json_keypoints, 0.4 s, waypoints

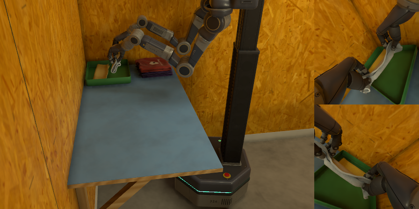R 623 -137 945, 19 5 -98, 97 14 20, 4, tips 15 36 125, 24 54 127, 4 55 125, -12 45 121, -28 49 110. L 608 12 946, 19 -18 -97, -89 38 -24, 3, tips 16 -39 124, 21 -56 127, 4 -57 125, -12 -55 120, -28 -50 109. Base. Camera 272 1568 1564, 6 -86 -50, -100 -6 -1
{"right": {"points": [600.3, -143.5, 1063.1, 611.6, -138.9, 943.1, 634.9, -135.5, 947.9], "thumb": [15.4, 35.6, 124.7], "index": [23.5, 54.3, 126.8], "middle": [3.6, 54.9, 125.0], "ring": [-11.7, 45.4, 120.5], "little": [-28.0, 48.6, 109.5]}, "left": {"points": [585.4, 33.8, 1061.7, 597.9, 16.7, 943.1, 618.1, 8.2, 948.6], "thumb": [15.8, -39.3, 124.2], "index": [20.8, -56.4, 127.0], "middle": [3.6, -57.4, 124.9], "ring": [-12.3, -54.8, 119.8], "little": [-28.0, -50.5, 109.4]}, "base": [0.0, 0.0, 0.000]}

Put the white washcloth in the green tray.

{"right": {"points": [646.1, -183.3, 1046.0, 663.0, -186.2, 926.7, 682.3, -182.0, 931.1], "thumb": [19.7, 69.6, 108.4], "index": [18.7, 32.6, 116.6], "middle": [4.4, 45.7, 120.6], "ring": [-11.9, 44.2, 119.7], "little": [-27.6, 49.4, 109.9]}, "left": {"points": [619.4, -12.6, 1043.4, 635.4, -32.9, 925.8, 653.6, -39.4, 931.1], "thumb": [18.9, -69.9, 108.7], "index": [19.4, -33.4, 116.9], "middle": [4.6, -49.3, 120.9], "ring": [-12.4, -53.7, 120.4]}}
